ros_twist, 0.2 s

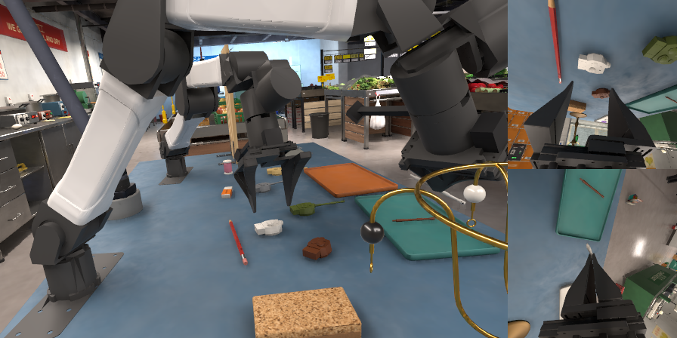R 584 -293 123, 50 28 -82, 67 48 57, 3. L 361 -163 61, 13 -40 -91, 95 30 0, 63. Camera 360 -707 274, -4 96 -26, 100 2 -8

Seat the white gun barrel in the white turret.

right_twist: {linear: {x: -0.024, y: -0.040, z: 0.058}, angular: {x: 0.45, y: 0.17, z: -0.49}}
right_gripper: {position: 0.000}
left_twist: {linear: {x: -0.020, y: -0.011, z: -0.047}, angular: {x: 0.11, y: 0.07, z: -0.11}}
left_gripper: {position: 0.063}
